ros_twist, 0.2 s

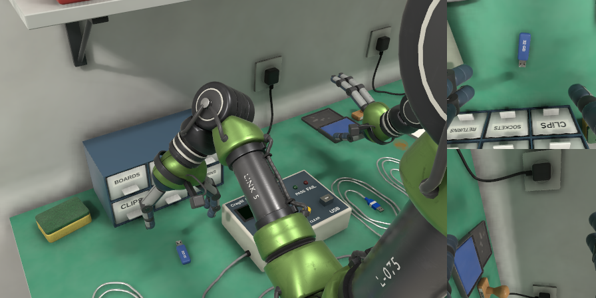R 599 -220 147, 98 0 -18, 18 0 98, 126, tips 0 -75 146, 12 74 147, -12 74 147. L 521 240 106, 13 -1 -99, 18 98 1, 96, tips 0 57 146, 12 -56 147, -12 -56 147. Camera 8 461 655, 69 -42 -59, -52 -85 0

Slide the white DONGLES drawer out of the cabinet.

right_twist: {linear: {x: 0.000, y: 0.000, z: 0.000}, angular: {x: 0.00, y: 0.00, z: 0.00}}
right_gripper: {position: 0.126}
right_thumb: {thumb_x: 0.000, thumb_y: 0.000, thumb_z: 0.000}
right_index: {index_x: 0.000, index_y: 0.000, index_z: 0.000}
right_middle: {middle_x: 0.000, middle_y: 0.000, middle_z: 0.000}
left_twist: {linear: {x: 0.035, y: -0.022, z: 0.006}, angular: {x: 0.04, y: -0.20, z: -0.03}}
left_gripper: {position: 0.076}
left_thumb: {thumb_x: 0.000, thumb_y: -0.032, thumb_z: 0.000}
left_index: {index_x: 0.000, index_y: 0.031, index_z: 0.000}
left_middle: {middle_x: 0.000, middle_y: 0.031, middle_z: 0.000}
